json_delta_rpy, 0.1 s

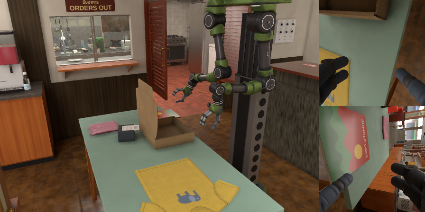R 280 -438 127, 93 -4 -38, 38 -1 93, 58, tips 0 -38 145, 12 37 146, -12 37 146. L 388 190 144, 50 -1 -87, -87 0 -50, 73, tips 0 46 145, 12 -44 147, -12 -44 147. Base. Camera 1253 1384 805, -39 -86 -34, -91 42 -2

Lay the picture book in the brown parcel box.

{"right": {"position": {"x": -0.4, "y": 0.4, "z": 0.3}, "grip": 0.47}, "left": {"position": {"x": -0.4, "y": 0.4, "z": 0.1}, "rotation": {"roll": -0.1, "pitch": -0.1, "yaw": 0.0}}, "base": {"forward": -8.9, "left": 10.8, "turn_left": -0.1}}
